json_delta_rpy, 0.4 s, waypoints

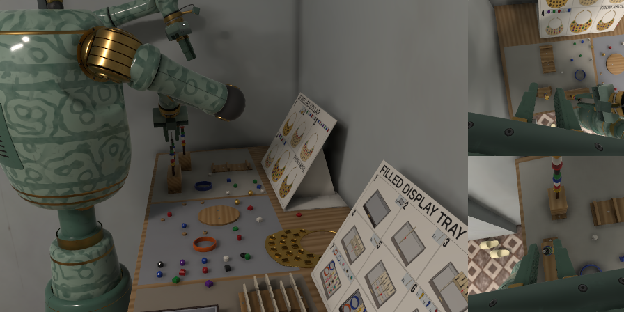R 399 63 159, 30 41 -86, 81 -58 0, 23. L 557 124 408, 19 -34 -92, -86 -50 0, 26. Base. Camera -505 -1140 591, 67 67 -32, 70 -71 -4

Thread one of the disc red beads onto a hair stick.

{"right": {"position": {"x": -6.2, "y": -19.2, "z": 49.0}, "rotation": {"roll": 0.0, "pitch": 0.5, "yaw": -0.5}, "grip": 0.24}, "left": {"position": {"x": 0.0, "y": -0.1, "z": 0.1}}}
